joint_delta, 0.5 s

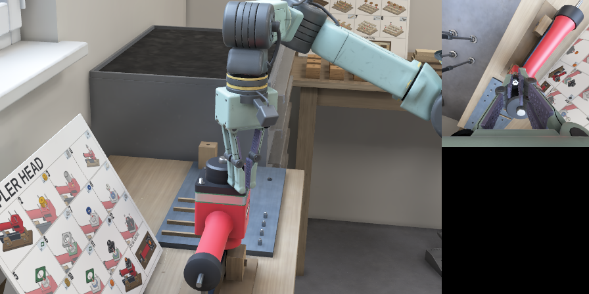R joints 28 112 -80 96 -66 97 -36, 680 202 200, 0 0 -100, 95 30 0, 10. Torso joints 601. Base. Camera 843 1219 628, -11 -93 -34, -99 11 3

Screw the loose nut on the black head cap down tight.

R503474527511476521291515 B500500500
